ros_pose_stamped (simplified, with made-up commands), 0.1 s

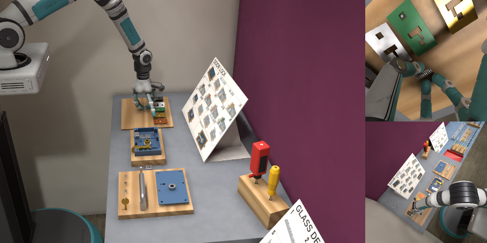R 545 253 843, 0 0 -100, -100 1 0, 21, tips 0 -18 146, 112 -37 129, 11 15 146, -11 15 147, -113 -36 129. Base. Camera 452 -1350 1713, 15 85 -51, 99 -16 2
pose: {position: {x: 0.5451, y: 0.2528, z: 0.8429}, orientation: {x: 0.705, y: -0.709, z: 0.001, w: 0.000}}
gripper: {position: 0.0208}
thumb: {thumb_x: 0.0000, thumb_y: -0.0182, thumb_z: 0.1464}
index: {index_x: 0.1123, index_y: -0.0367, index_z: 0.1290}
middle: {middle_x: 0.0109, middle_y: 0.0150, middle_z: 0.1462}
ring: {ring_x: -0.0109, ring_y: 0.0149, ring_z: 0.1467}
little: {little_x: -0.1125, little_y: -0.0362, little_z: 0.1290}
base: {forward: 0.0000, left: 0.0000, turn_left: 0.000}

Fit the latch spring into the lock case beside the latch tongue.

pose: {position: {x: 0.5465, y: 0.2525, z: 0.8428}, orientation: {x: 0.697, y: -0.717, z: 0.001, w: 0.000}}
gripper: {position: 0.0212}
thumb: {thumb_x: 0.0000, thumb_y: -0.0189, thumb_z: 0.1464}
index: {index_x: 0.1122, index_y: -0.0366, index_z: 0.1290}
middle: {middle_x: 0.0109, middle_y: 0.0151, middle_z: 0.1462}
ring: {ring_x: -0.0112, ring_y: 0.0151, ring_z: 0.1469}
little: {little_x: -0.1126, little_y: -0.0362, little_z: 0.1289}
base: {forward: -0.0001, left: 0.0001, turn_left: 0.000}
